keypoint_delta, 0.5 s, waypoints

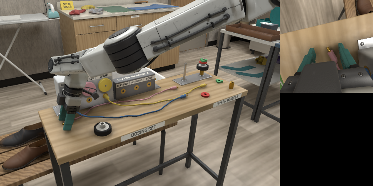R -284 524 741, -30 94 -17, -49 0 87, 63. Camera 1342, 0 47 88, 100 -1 0

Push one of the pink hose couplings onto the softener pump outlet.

R521501523537500496496499463
